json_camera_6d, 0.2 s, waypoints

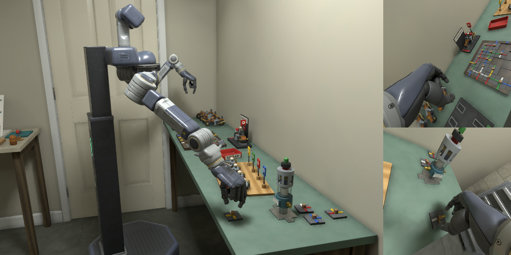R 140 251 1043, 2 97 25, 85 11 -51, 19, tips 15 23 124, 15 71 126, 6 43 74, -10 40 66, -21 39 60. L -10 -239 2068, 3 97 26, -96 -5 29, 19, tips 15 -23 125, 15 -71 126, 6 -43 74, -10 -40 66, -22 -39 59. Base. Camera 566, -2 -97 -25
{"right": {"position": [0.140, 0.251, 1.043], "rotation": [0.521, -0.227, 0.823, 0.853, 0.113, -0.509], "gripper": 0.019, "thumb": [0.015, 0.023, 0.124], "index": [0.015, 0.071, 0.126], "middle": [0.006, 0.043, 0.074], "ring": [-0.010, 0.040, 0.066], "little": [-0.021, 0.039, 0.060]}, "left": {"position": [-0.010, -0.239, 2.068], "rotation": [-0.295, 0.255, -0.921, -0.955, -0.053, 0.292], "gripper": 0.019, "thumb": [0.015, -0.023, 0.125], "index": [0.015, -0.071, 0.126], "middle": [0.006, -0.043, 0.074], "ring": [-0.010, -0.040, 0.066], "little": [-0.022, -0.039, 0.059]}, "base": [0.000, 0.000, 0.000]}

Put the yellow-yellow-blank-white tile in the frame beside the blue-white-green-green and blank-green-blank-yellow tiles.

{"right": {"position": [0.140, 0.262, 1.047], "rotation": [0.521, -0.227, 0.823, 0.853, 0.112, -0.509], "gripper": 0.012, "thumb": [0.015, 0.028, 0.124], "index": [0.015, 0.065, 0.126], "middle": [0.006, 0.044, 0.074], "ring": [-0.010, 0.041, 0.065], "little": [-0.021, 0.039, 0.060]}, "left": {"position": [-0.010, -0.238, 2.068], "rotation": [-0.295, 0.255, -0.921, -0.955, -0.053, 0.292], "gripper": 0.019, "thumb": [0.015, -0.023, 0.125], "index": [0.015, -0.071, 0.126], "middle": [0.006, -0.044, 0.073], "ring": [-0.010, -0.040, 0.066], "little": [-0.021, -0.039, 0.059]}, "base": [0.000, 0.000, 0.000]}
